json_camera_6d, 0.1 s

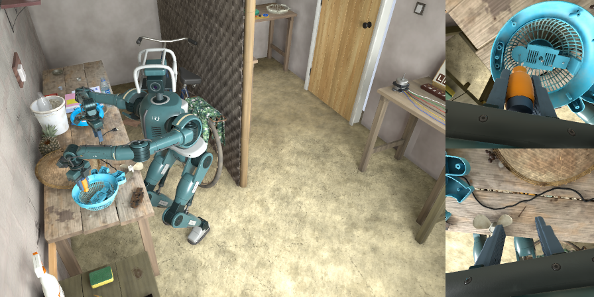R -691 -63 1898, 1 79 62, -66 -46 59, 46. L -675 180 1661, 1 78 63, 38 -59 72, 30. Base. Camera 1349, -1 -79 -62
{"right": {"position": [-0.691, -0.063, 1.898], "rotation": [-0.747, 0.415, -0.519, -0.665, -0.456, 0.592], "gripper": 0.046}, "left": {"position": [-0.675, 0.180, 1.661], "rotation": [-0.927, -0.233, 0.295, 0.376, -0.585, 0.718], "gripper": 0.030}, "base": [0.000, 0.000, 0.000]}

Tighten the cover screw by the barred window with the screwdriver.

{"right": {"position": [-0.691, -0.063, 1.898], "rotation": [-0.747, 0.415, -0.519, -0.665, -0.456, 0.592], "gripper": 0.046}, "left": {"position": [-0.675, 0.184, 1.666], "rotation": [-0.926, -0.234, 0.296, 0.377, -0.585, 0.718], "gripper": 0.000}, "base": [0.000, 0.000, 0.000]}
